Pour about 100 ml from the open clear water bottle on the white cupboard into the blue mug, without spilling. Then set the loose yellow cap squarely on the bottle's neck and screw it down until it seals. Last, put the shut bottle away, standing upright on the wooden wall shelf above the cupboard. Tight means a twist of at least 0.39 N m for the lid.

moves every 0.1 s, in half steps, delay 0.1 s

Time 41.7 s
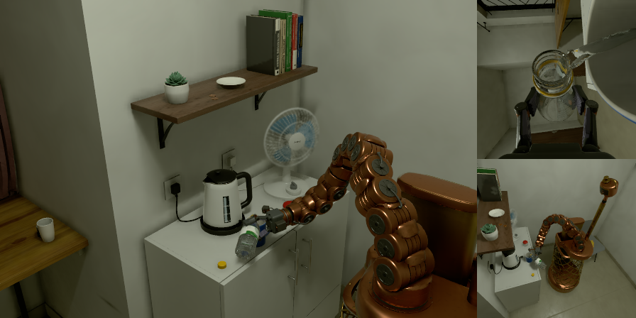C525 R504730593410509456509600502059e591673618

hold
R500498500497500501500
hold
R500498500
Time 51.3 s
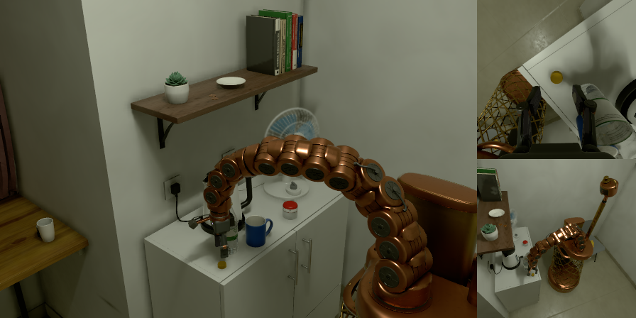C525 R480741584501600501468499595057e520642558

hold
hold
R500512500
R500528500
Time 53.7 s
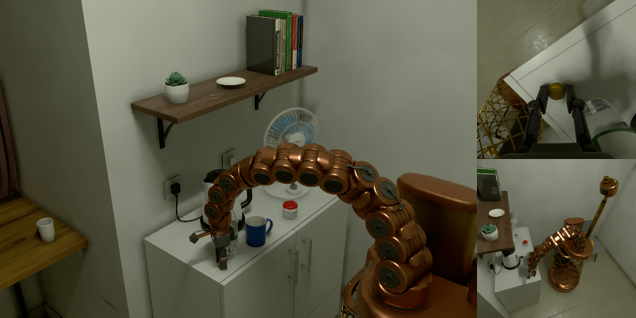C525 R480754584500600500465500594030e518650560

R500416500500470500500
R500398500500466500500
R498394499498464499500
R500394500499462497500
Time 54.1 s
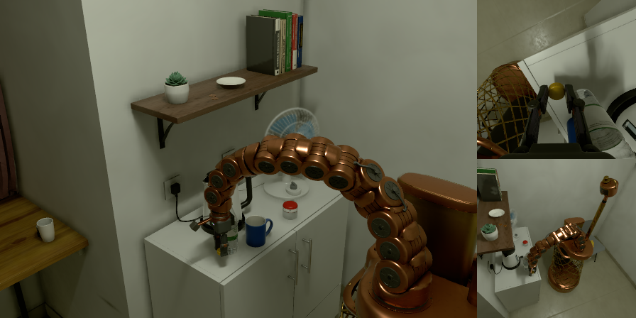C525 R480736584499600501447499585030e522636558

R502394501499462497500
R502396501499462497500e527454495
R500400507498462499500
R505414518498462499500
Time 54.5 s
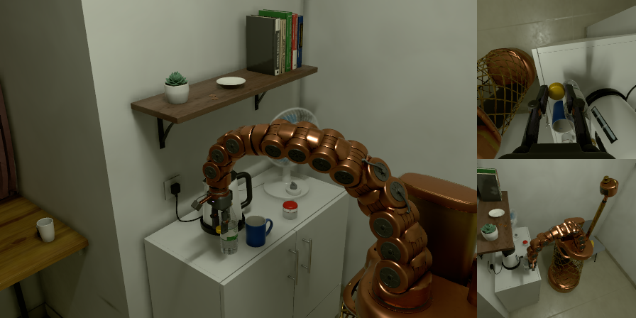C525 R480714585499600501426499567030e528626556

R509426531498462499500
R514446549499462497500
R518462561498462499500
R519474571500464500500
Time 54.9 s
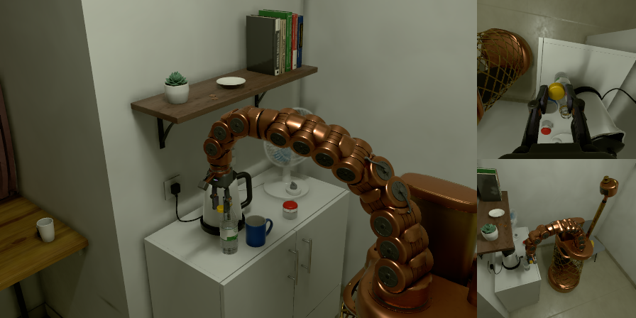C525 R482699592500600500410500544030e532621564

R523484573500464500500
R516494562500472500500
R512502545500474500500
R508504521501450498500
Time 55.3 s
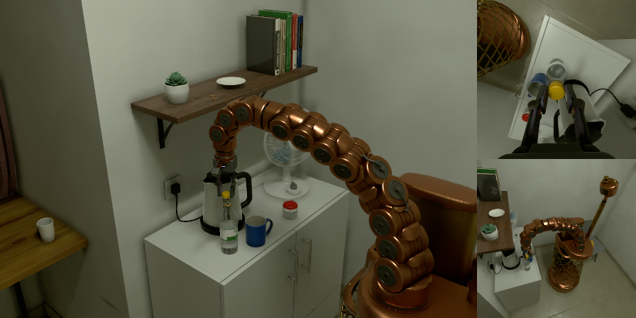C525 R486696606500600499402500522030e534622574

R503502507503420499500e501510506
R500500500502404501500
R500500500500400500500
R498500499498400499500
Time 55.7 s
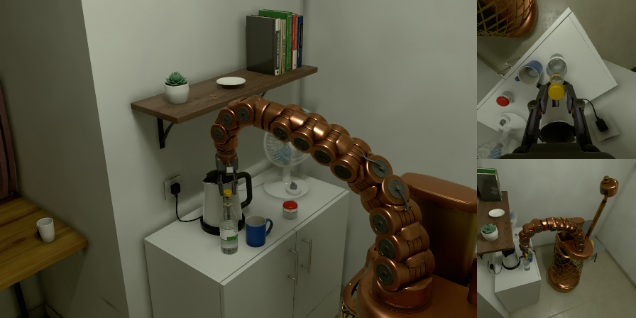C525 R487697608500600501404500474030e534624575

R500500500500400500500
R500500500500400500500e506510506
R501500498500400500500
R500502500498400499500
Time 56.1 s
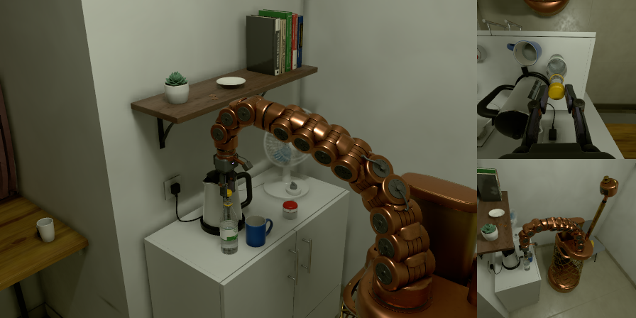C525 R487697608500600501454501411030e535625576

R500500500500402500500
R500500500499402502500
R501500498499402502500e502502504
R502500501500402500500e500498500
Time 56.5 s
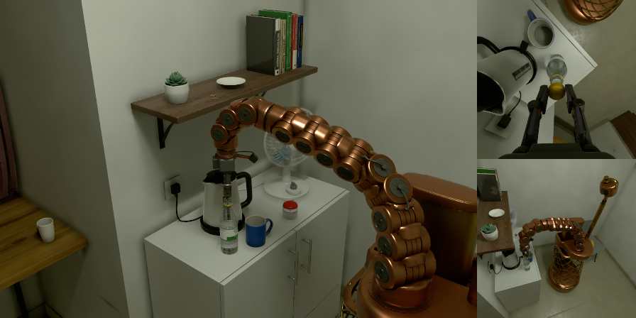C525 R486697608500600500524500403030e536627577

R500500500501404498500
R500500500501404498500e494498499
R500502500500404500500
R501500498500404500500e500496496
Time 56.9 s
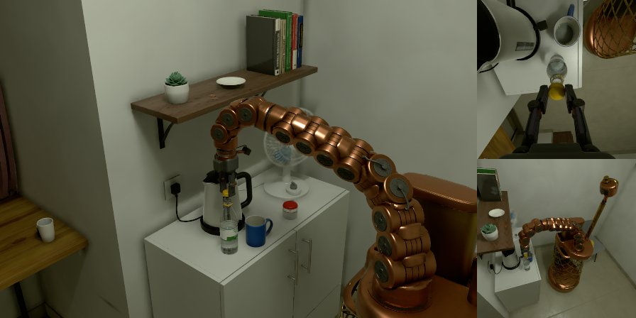C525 R486697608500600500581500442030e536626577

R500498500500404500500
R498500499500430500500
R500500500500466500500
hold
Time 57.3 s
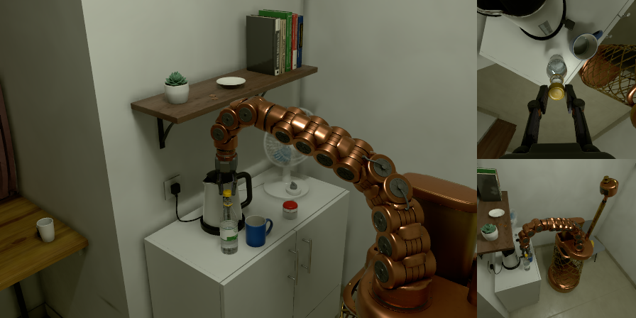C525 R486697608500600500600500493030e536627577

hold
hold
R502506501e498494492
R502514501e491494492
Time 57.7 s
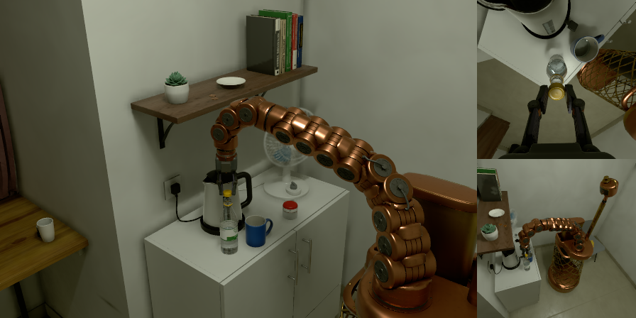C525 R486697608500600500600500497030e536627577

R500520500e490496489
R500522500
R503522499
R501516498
